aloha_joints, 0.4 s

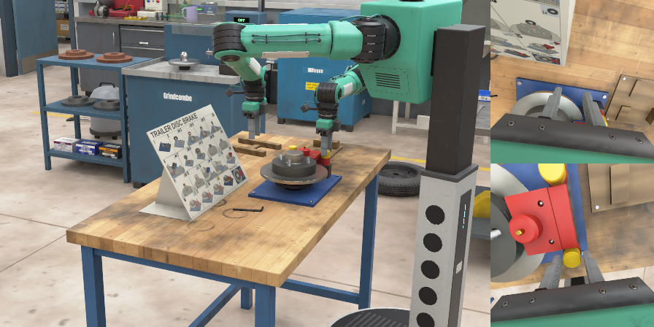R joints 54 10 -96 115 53 -95 92, 309 63 106, 0 0 -100, 24 -97 0, 37. L joints 92 45 -117 112 81 -65 -97, 510 219 166, 0 0 -100, 24 -97 1, 37. Torso joints 836. Base. Camera -921 2082 806, 59 -75 -30, -78 -62 0
[1.604, 0.794, -2.050, 1.958, 1.407, -1.136, -1.700, 0.33, 0.948, 0.169, -1.681, 2.011, 0.924, -1.650, 1.607, 0.34, 0.836, 0.000, 0.000, 0.000]

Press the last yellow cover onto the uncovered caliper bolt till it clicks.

[1.604, 0.793, -2.050, 1.958, 1.407, -1.136, -1.699, 0.33, 0.970, 0.174, -1.647, 2.053, 0.961, -1.691, 1.621, 0.34, 0.836, 0.000, 0.000, 0.000]
